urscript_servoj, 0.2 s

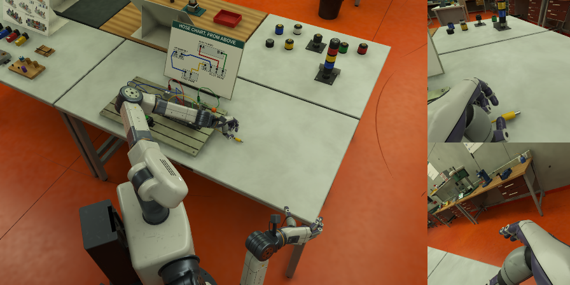R joints 22 9 -21 140 0 -89 95, 520 -82 235, 58 72 -38, 76 -65 -6, 96, tips 15 -12 123, 21 106 124, 4 106 125, -13 107 122, -28 104 102. L joints 44 96 -72 110 41 -23 101, 491 487 34, 33 -39 -86, -77 -64 0, 12, tips 17 -28 106, 17 -66 108, 7 -44 74, -10 -40 66, -22 -39 59. Torso joints 628. Base. Camera 77 -557 1400, 18 60 -78, 94 -33 -4
servoj([0.3832, 0.1580, -0.3651, 2.4472, 0.0030, -1.5491, 1.6610]) # right
rq_move(0) # right
set_thumb([0.015, -0.012, 0.123]) # right
set_index([0.021, 0.106, 0.124]) # right
set_middle([0.004, 0.106, 0.125]) # right
set_ring([-0.013, 0.107, 0.122]) # right
set_little([-0.028, 0.104, 0.102]) # right
servoj([0.7703, 1.6786, -1.2631, 1.9211, 0.7146, -0.4065, 1.7572]) # left
rq_move(223) # left
set_thumb([0.017, -0.028, 0.106]) # left
set_index([0.017, -0.066, 0.108]) # left
set_middle([0.007, -0.044, 0.074]) # left
set_ring([-0.010, -0.040, 0.066]) # left
set_little([-0.022, -0.039, 0.059]) # left
set_torso([0.628])
set_base([0.000, 0.000, 0.0000])

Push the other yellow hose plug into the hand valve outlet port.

servoj([0.7690, 1.6615, -1.2720, 1.9112, 0.6870, -0.4037, 1.7757]) # left
rq_move(222) # left
set_thumb([0.018, -0.027, 0.107]) # left
set_index([0.017, -0.067, 0.108]) # left
set_middle([0.007, -0.044, 0.073]) # left
set_little([-0.022, -0.040, 0.059]) # left
set_base([0.000, 0.000, 0.0002])
